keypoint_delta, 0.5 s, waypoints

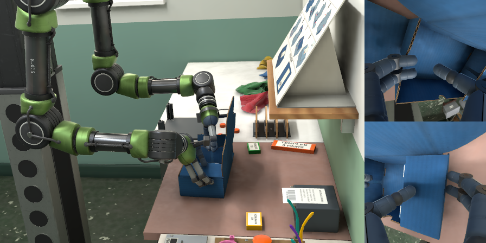R 27 696 1260, 51 81 28, -1 34 -94, 48, tips 0 -23 129, 12 44 147, -12 41 142. L 57 711 1419, 5 94 -34, 6 -34 -94, 24, tips 0 21 130, 12 -20 131, -12 -20 131. Base. Camera 776, -3 39 92, 100 7 0

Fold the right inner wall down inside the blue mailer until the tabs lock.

R500522547530517402512476423t500504498i500490496m500491496 L499507501499497493498500501t500500500i500495504m500497502 B500500500
